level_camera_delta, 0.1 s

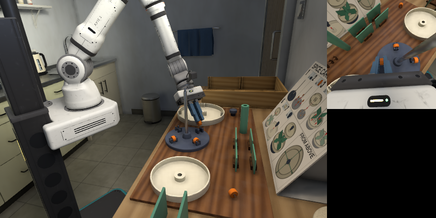R 110 343 720, 29 78 -55, -88 -1 -47, 11. Base. Camera 428, -3 38 93, 100 8 0

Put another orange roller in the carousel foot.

R501501500500500500489 B500500500
